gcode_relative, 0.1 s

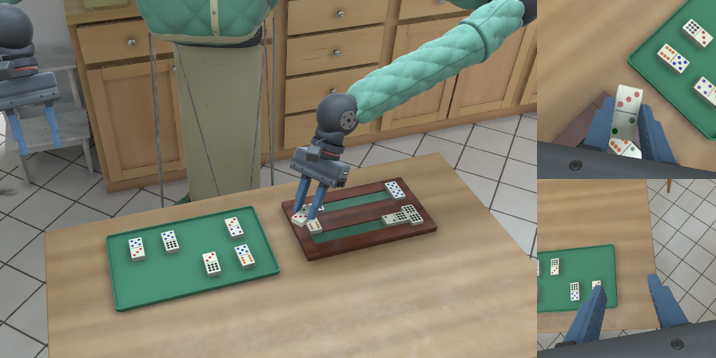R 740 -188 1164, 48 26 -84, 48 -88 0, 47. L 667 298 966, 45 -26 -85, -58 -81 -5, 27. Camera 1547 276 1809, -76 -5 -65, -7 100 1

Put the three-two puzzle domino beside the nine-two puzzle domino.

T2 G91 G1 X-7.3 Y19.4 Z-1.9 A0.5 B-0.3 C-4.8 S19.0
